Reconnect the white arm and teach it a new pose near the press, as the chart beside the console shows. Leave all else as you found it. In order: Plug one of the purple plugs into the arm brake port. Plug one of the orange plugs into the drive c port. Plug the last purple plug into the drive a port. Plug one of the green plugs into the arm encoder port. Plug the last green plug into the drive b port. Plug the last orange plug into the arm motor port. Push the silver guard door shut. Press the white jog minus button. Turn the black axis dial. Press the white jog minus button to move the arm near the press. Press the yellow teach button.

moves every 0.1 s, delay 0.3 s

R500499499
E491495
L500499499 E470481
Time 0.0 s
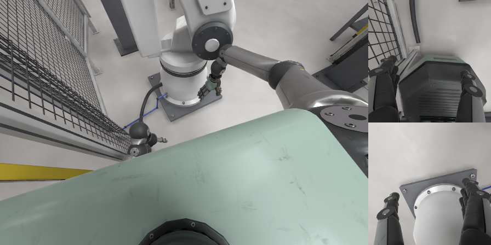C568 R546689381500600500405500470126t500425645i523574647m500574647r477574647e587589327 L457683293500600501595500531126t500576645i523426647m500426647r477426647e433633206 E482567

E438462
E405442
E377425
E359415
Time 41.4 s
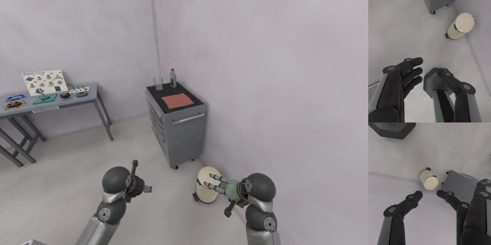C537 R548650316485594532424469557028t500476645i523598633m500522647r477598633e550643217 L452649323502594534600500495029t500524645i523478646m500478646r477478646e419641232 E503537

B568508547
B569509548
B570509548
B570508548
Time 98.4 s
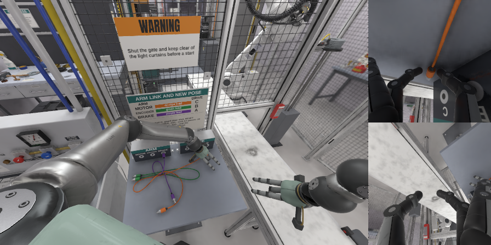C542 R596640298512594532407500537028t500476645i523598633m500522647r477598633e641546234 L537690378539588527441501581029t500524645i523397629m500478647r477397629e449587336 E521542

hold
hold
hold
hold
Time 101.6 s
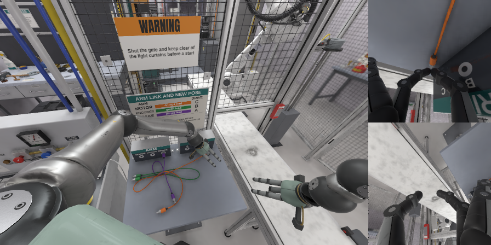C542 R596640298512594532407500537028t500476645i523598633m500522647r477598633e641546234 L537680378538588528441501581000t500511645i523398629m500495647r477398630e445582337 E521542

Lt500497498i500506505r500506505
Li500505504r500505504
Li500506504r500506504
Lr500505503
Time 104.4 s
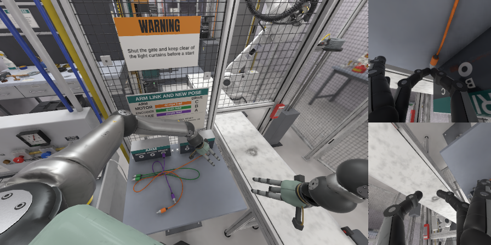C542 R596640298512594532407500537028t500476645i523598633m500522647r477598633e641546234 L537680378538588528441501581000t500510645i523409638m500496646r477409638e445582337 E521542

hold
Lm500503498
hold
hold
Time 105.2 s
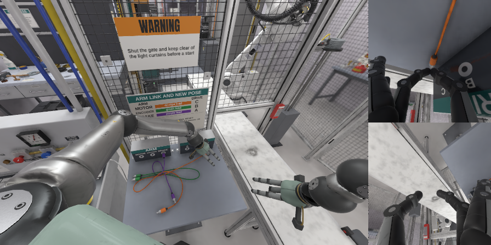C542 R596640298512594532407500537028t500476645i523598633m500522647r477598633e641546234 L537680378538588528441501581000t500510645i523409638m500495646r477409638e445582337 E521542

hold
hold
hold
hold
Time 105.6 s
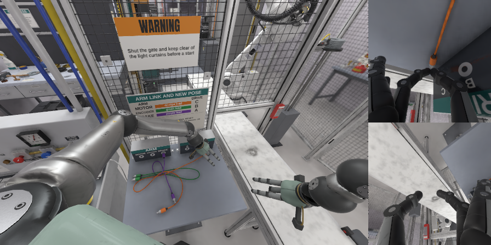C542 R596640298512594532407500537028t500476645i523598633m500522647r477598633e641546234 L537680378538588528441501581000t500510645i523409638m500495646r477409638e445582337 E521542

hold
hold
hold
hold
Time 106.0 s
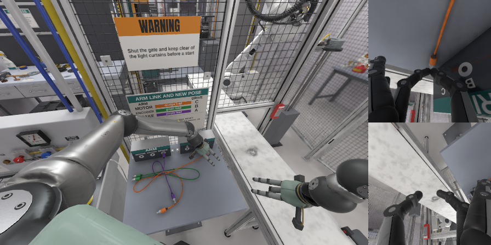C542 R596640298512594532407500537028t500476645i523598633m500522647r477598633e641546234 L537680378538588528441501581000t500510644i523409638m500495646r477409638e445582337 E521542

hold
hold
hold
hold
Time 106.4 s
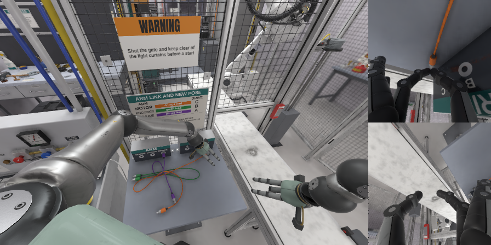C542 R596640298512594532407500537028t500476645i523598633m500522647r477598633e641546234 L537680378538588528441501581000t500510644i523409638m500495646r477409638e445582337 E521542

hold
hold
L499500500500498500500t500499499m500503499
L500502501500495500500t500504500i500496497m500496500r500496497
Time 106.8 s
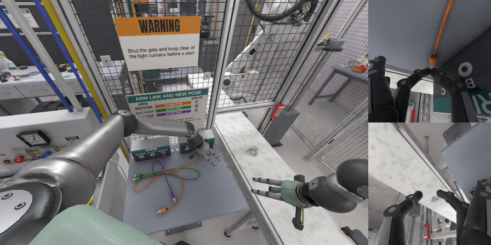C542 R596640298512594532407500537028t500476645i523598633m500522647r477598633e641546234 L537680378538588528441501581000t500510644i523409638m500495646r477409638e445582337 E521542

L500505503500491500500t500512500i500491493m500486501r500491493
L501507503500489500500t500515500i500489492m500481501r500490492
L500506503501490501500r500492494
L500504502501493501500i500496496
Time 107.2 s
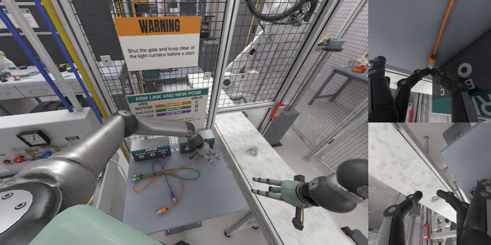C542 R596640298512594532407500537028t500476645i523598633m500522647r477598633e641546234 L537681379537588529438501578000t500511644i523409638m500495646r477409638e446583337 E521542

Li500499499m500497500
hold
Lt500500501
hold
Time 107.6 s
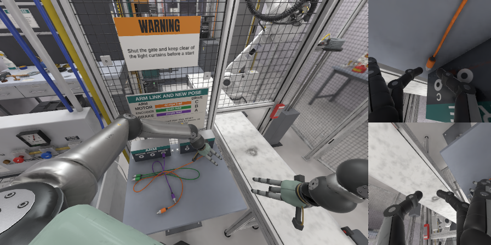C542 R596640298512594532407500537028t500476645i523598633m500522647r477598633e641546234 L538684380532588534428500569029t500524644i523398630m500477647r477398629e449585336 E521542

L499499499t500499500m500501499
Lm500501500
hold
hold
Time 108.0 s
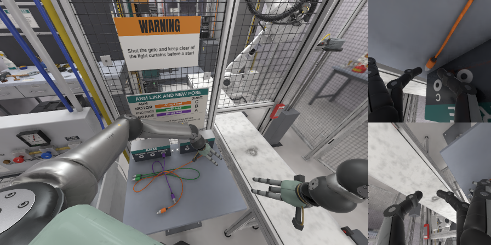C542 R596640298512594532407500537028t500476645i523598633m500522647r477598633e641546234 L538684380532588534427500569031t500525645i523397629m500476647r477398629e450586336 E521542

hold
hold
hold
hold
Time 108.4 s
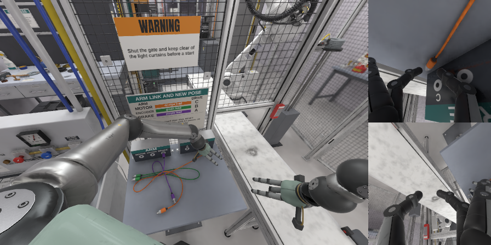C542 R596640298512594532407500537028t500476645i523598633m500522647r477598633e641546234 L538684380532588534427500569029t500524645i523397629m500477647r477398629e450586336 E521542

L499499500500497500500
L500500501500494499500
L501500501500491499500
L500500502500489500500
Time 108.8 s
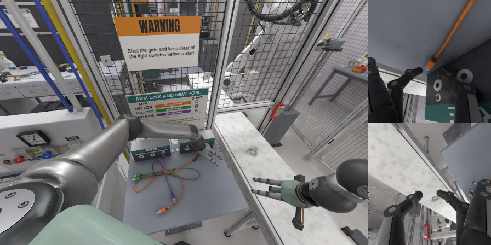C542 R596640298512594532407500537028t500476645i523598633m500522647r477598633e641546234 L538684380532588534427500569029t500524645i523397629m500477647r477398629e450586336 E521542

L500500501500490500500
L500500501500493500500
L499499500500496500500
hold
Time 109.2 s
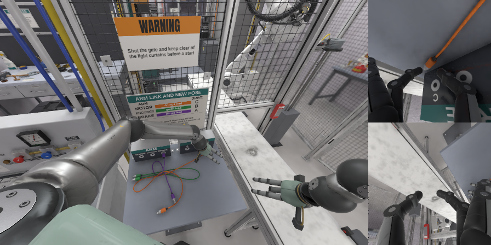C542 R596640298512594532407500537028t500476645i523598633m500522647r477598633e641546234 L538684381528588538419500559029t500524645i523397629m500477647r477398630e452587335 E521542

L499499499
hold
hold
L499501499
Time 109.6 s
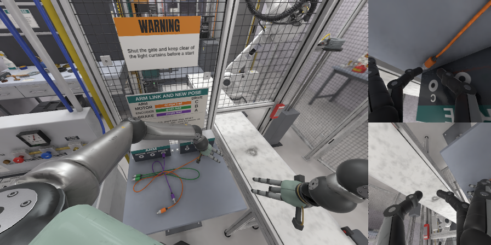C542 R596640298512594532407500537028t500476645i523598633m500522647r477598633e641546234 L538684382525588540415500553029t500524645i523397629m500477647r477398630e453588335 E521542

L499504500
L499505500
L498504500
L498505499
L499505499
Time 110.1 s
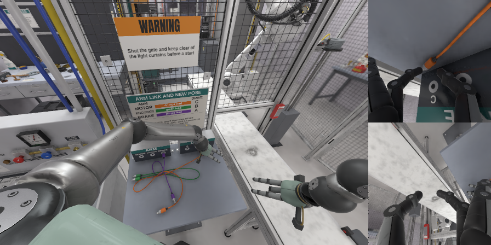C542 R596640298512594532407500537028t500476645i523598633m500522647r477598633e641546234 L538685382525588539415500553029t500524645i523397629m500477647r477398630e454589335 E521542

L499505499
L499505499
L499505499
L499504499
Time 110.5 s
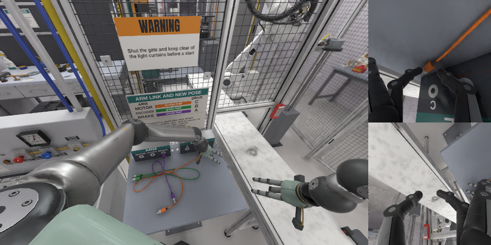C542 R596640298512594532407500537028t500476645i523598633m500522647r477598633e641546234 L538688382525588539415500553029t500524645i523397629m500477647r477398630e454590334 E521542

L499504499
L499499499
hold
hold
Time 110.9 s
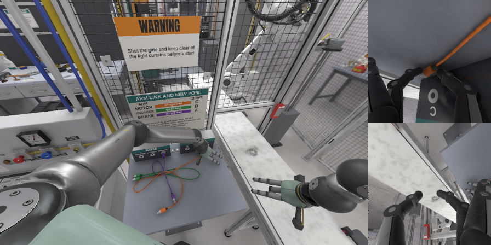C542 R596640298512594532407500537028t500476645i523598633m500522647r477598633e641546234 L538690382525588539415500553029t500524645i523397629m500477647r477398630e455591333 E521542

hold
hold
hold
hold
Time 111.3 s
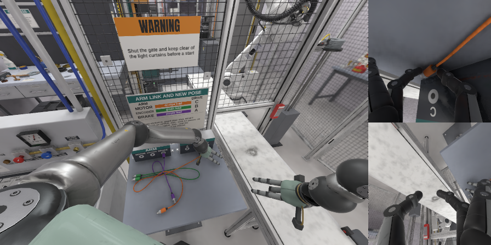C542 R596640298512594532407500537028t500476645i523598633m500522647r477598633e641546234 L538690382525588539415500553029t500524645i523397629m500478647r477398630e455591333 E521542

L499500499
L499501499t500499501m500502500
Lt500496501m500506500
Lt500496500
Lt500495500m500506500
L500502499500500500500t500494500m500506500
Lm500506500
Lt500497500m500503500
Lt500489496i500502502m500516493r500501501
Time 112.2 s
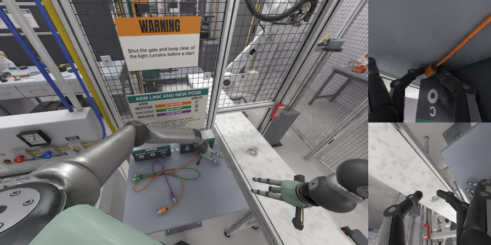C542 R596640298513594532407500537028t500476645i523598633m500522647r477598633e641546234 L538690382525588540415500553022t500522645i523397629m500483647r477398630e455591334 E521542

Lt500479490i500506505m500530482r500504503
Lt500471484m500539473r500507506
L499500498i500506505m500536476r500506505
L499493498i500506505m500537476r500506505
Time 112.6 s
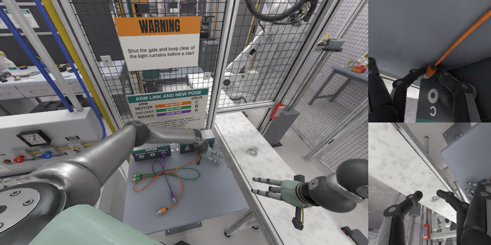C542 R596640298512594532407500537028t500476645i523598633m500522647r477598633e641546234 L538690383525588540415500553015t500520645i523398629m500487647r477398630e455591334 E521542

L499484499i500506505r500506505
L499475500t500478490i500507505m500531482r500507505
L498473500t500484494i500506504m500523489r500506504
L499481500t500489496m500518492
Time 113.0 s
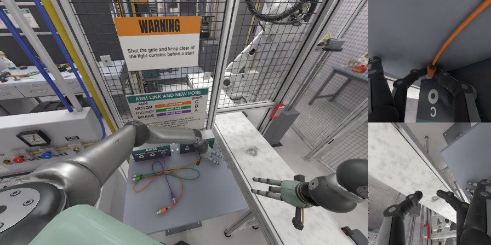C542 R596640298512594532407500537028t500476645i523598633m500522647r477598633e641546234 L538690382525588540415500553010t500517644i523404635m500489645r477405635e455591333 E521542

Li500503502r500503502
Lt500488496i500503502r500503501
hold
Lt500487495i500500499r500501501
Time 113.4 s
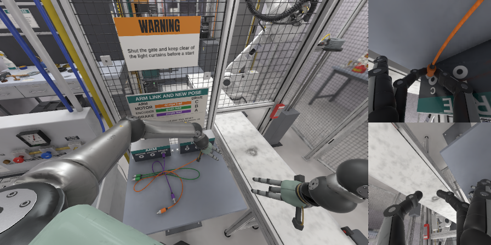C542 R596640298512594532407500537028t500476645i523598633m500522647r477598633e641546234 L538680382525588540415500553011t500518644i523412640m500488646r477412640e452587336 E521542

Li500499499r500504502
Li500500499r500504502
L499499498i500504502r500501500
L500502492i500505503r500501500
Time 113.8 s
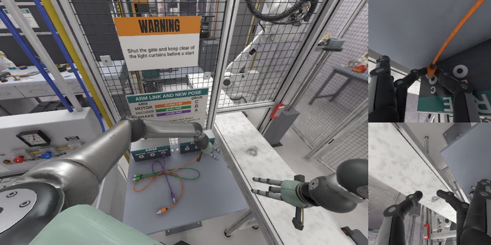C542 R596640298512594532407500537028t500476645i523598633m500522647r477598633e641546234 L538680382525588540415500553012t500518644i523414642m500489646r477414642e452587335 E521542

L501506486i500506503r500502501
L502511482
L503515483i500502501r500503501
L501518488i500502501
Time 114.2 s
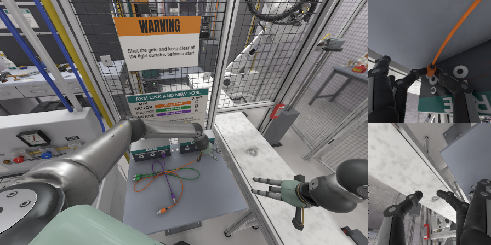C542 R596640298512594532407500537028t500476645i523598633m500522647r477598633e641546234 L539681381525588540415500553012t500518644i523417643m500489646r477417643e452587335 E521542

L499516496t500490496m500514494
L499509500t500497499i500501500m500505498r500499500
Lt500501500i500499500m500499500r500498500
hold
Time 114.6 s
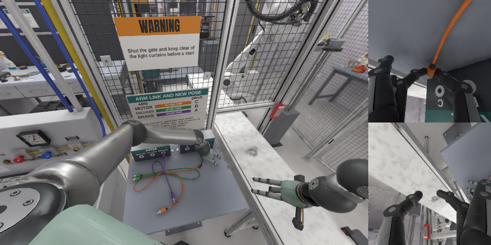C542 R596640298512594532407500537028t500476645i523598633m500522647r477598633e641546234 L540687375525588540415500553012t500518644i523421645m500489646r477421645e453591334 E521542

Lt500501500
Lt500501500m500500499
Lt500503500i500502500m500498500
Lt500507500i500498499m500491500r500493496
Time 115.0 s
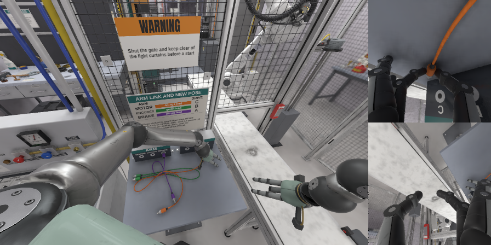C542 R596640298513594532407500537028t500476645i523598633m500522647r477598633e641546234 L540689375526588539415501553015t500519645i523419644m500486647r477419644e454592333 E521542

Lt500506500i500488492r500490494
Lt500503500i500487492r500489493
Li500480485r500489493
L499499499t500499500i500487490r500490492
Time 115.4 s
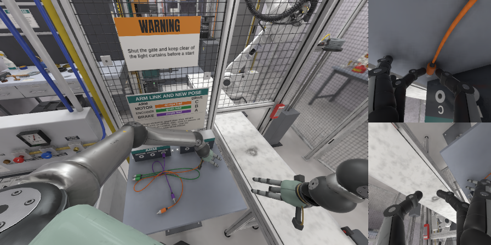C542 R596640298512594532407500537028t500476645i523598633m500522647r477598633e641546234 L540689375526588539415501553020t500522645i523419644m500484646r477418644e453592333 E521542

Lr500490492
hold
hold
Lr500498498
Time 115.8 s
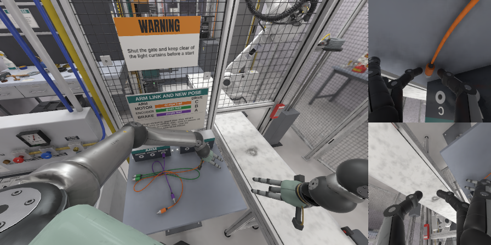C542 R596640298512594532407500537028t500476645i523598633m500522647r477598633e641546234 L540690375525588540415500553030t500525645i523400631m500478646r477405635e454592333 E521542

hold
L498498500
hold
hold
hold
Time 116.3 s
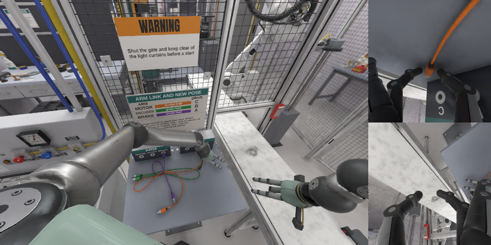C542 R596640298512594532407500537028t500476645i523598633m500522647r477598633e641546234 L540690375525588540415500553029t500525645i523398629m500477646r477398629e454592333 E521542

L497499497500503500500
L496500496500506500500
L495500495500507500500e496494503
L495499495500507500500e496494503
L497499497
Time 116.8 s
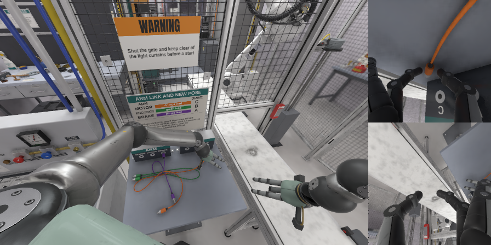C542 R596640298512594532407500537028t500476645i523598633m500522647r477598633e641546234 L539690375526588539416500554029t500525645i523398629m500477646r477397629e453592333 E521542

hold
hold
Lt500499500m500501500
Lt500495500m500505500
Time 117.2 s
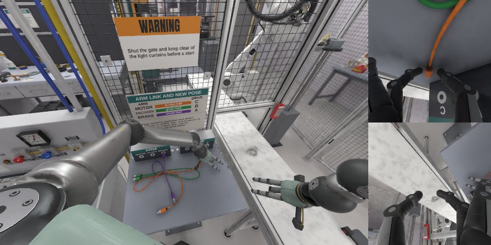C542 R596640298512594532407500537028t500476645i523598633m500522647r477598633e641546234 L538690373529588537421500562029t500525645i523398629m500477646r477397629e450590334 E521542

hold
Lt500495500m500505500
Lt500495500m500505500
L499500499t500495500m500505500
Lt500496500m500505500
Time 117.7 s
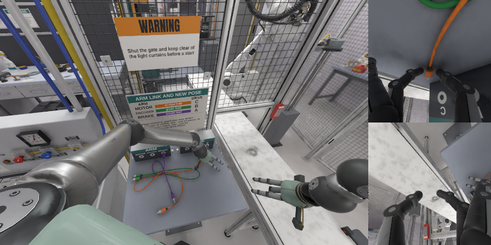C542 R596640298512594532407500537028t500476645i523598633m500522647r477598633e641546234 L538690373529588537421500562023t500522645i523398629m500481646r477397629e450590334 E521542

Lt500495500m500502500
Lt500491497i500502502m500515494r500502502
Lt500481491i500504504m500530484r500505505
L499498500t500473485i500506505m500540473r500506505
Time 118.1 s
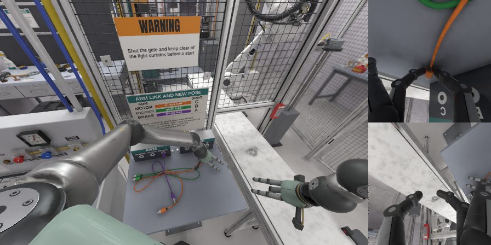C542 R596640298512594532407500537028t500476645i523598633m500522647r477598633e641546234 L538690373529588537421500562014t500517645i523398629m500485647r477397629e450590334 E521542

L499491500t500474485i500506505r500506505
L499483500t500473485i500506505m500540474r500506505
L499476499i500507505r500506505
L499474499i500507505r500507505
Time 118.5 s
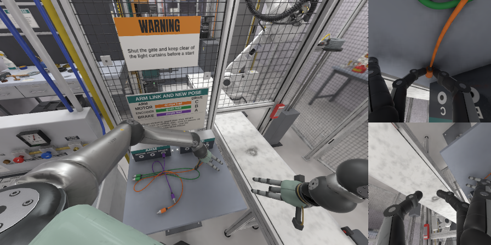C542 R596640298512594532407500537028t500476645i523598633m500522647r477598633e641546234 L538690373529588537421500562010t500515644i523401632m500487646r477401632e450590334 E521542

L499482499
L499493499i500506504
Lr500503502
hold
